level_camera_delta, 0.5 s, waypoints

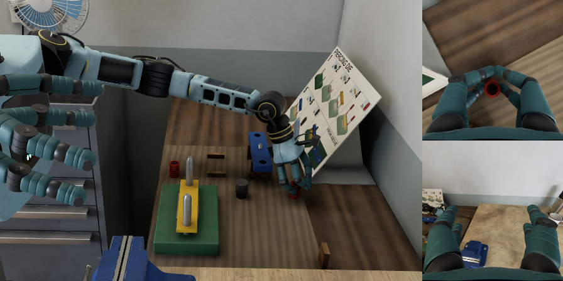R -115 204 371, 94 29 17, 16 4 -99, 112, tips 19 -66 131, 19 66 131, -19 66 131, -19 -66 131. L 252 652 956, 42 88 -22, -48 0 -88, 0, tips 19 9 127, 19 -4 126, -19 -19 130, -19 18 130. Base. Camera 704, 2 48 87, 100 -3 0

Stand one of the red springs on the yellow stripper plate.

R500500500 L475462483500500500519t500509505i500486506m500504501r500497501 B500500500
